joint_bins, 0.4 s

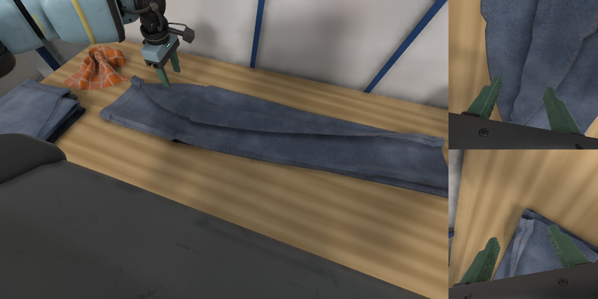R joints 94 43 -37 52 63 -88 48, 676 -476 900, 31 15 -94, -73 -60 -33, 70. L joints 123 49 -99 79 -89 80 -60, 609 355 899, 10 0 -100, -100 0 -10, 60. Torso joints 386. Base. Head 20 58. Camera 187 24 1274, 50 18 -85, 34 -94 0

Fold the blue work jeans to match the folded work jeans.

128 132 125 132 138 113 76 163 133 125 123 156 129 130 158 138 128 128 128 128 128 128
